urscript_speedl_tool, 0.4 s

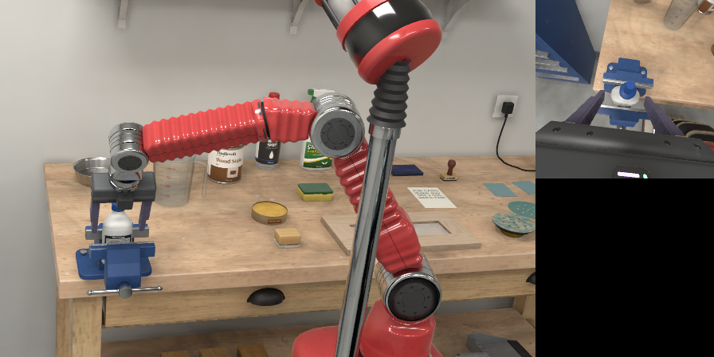R -244 837 1619, -13 87 48, 96 -1 28, 92. Camera 999, 4 39 92, 99 -11 0

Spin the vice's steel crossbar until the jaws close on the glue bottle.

speedl(in_tool([-0.082, 0.004, -0.098, 0.03, 0.08, -0.20]), a=5)
rq_move(151)
